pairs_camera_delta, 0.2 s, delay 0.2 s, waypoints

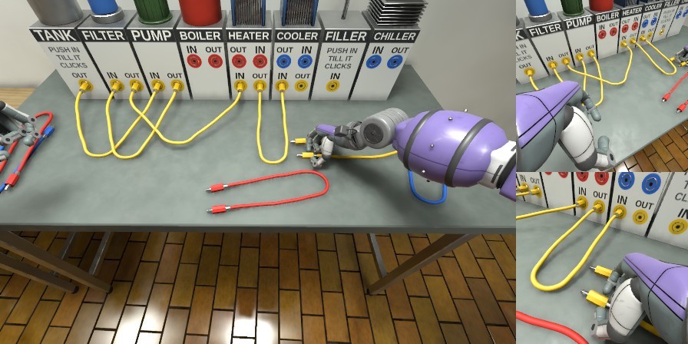R 140 -40 670, -42 65 63, -15 -74 66, 12, tips 17 27 107, 17 66 108, 6 43 74, -10 40 66. L -402 -31 418, 41 74 52, -18 63 -76, 16, tips 17 -25 106, 17 -69 108, 6 -43 74, -10 -40 66. Base. Head 0 52. Camera 501, 0 -62 -79

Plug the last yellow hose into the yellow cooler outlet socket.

R: position x=-1 y=+2 z=+1 rotation rx=+2.5 ry=-4.7 rz=+3.7 grip=-1 thumb thumb_x=+1 thumb_y=+1 thumb_z=-1 index index_x=+0 index_y=+0 index_z=-1 middle middle_x=+0 middle_y=+0 middle_z=+0 ring ring_x=+0 ring_y=+0 ring_z=+0 | L: position x=+0 y=+0 z=+0 grip=+1 thumb thumb_x=+0 thumb_y=+0 thumb_z=+0 index index_x=+0 index_y=+0 index_z=+0 middle middle_x=+0 middle_y=+0 middle_z=-1 ring ring_x=+0 ring_y=+0 ring_z=+0 | base forward=+0 left=+0 turn_left=+0.0 | head pan=+0.1 tilt=+0.0
